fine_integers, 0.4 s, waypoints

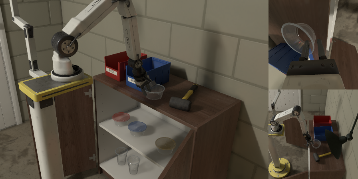R 515 -84 847, 39 -8 -92, -92 0 -39, 23. Camera -426 -988 1477, 62 66 -43, 73 -68 1
51506,-8359,84655,-20135,20442,-4963,2282

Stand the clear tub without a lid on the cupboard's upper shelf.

51790,-8427,84168,-20138,20411,-5001,1982
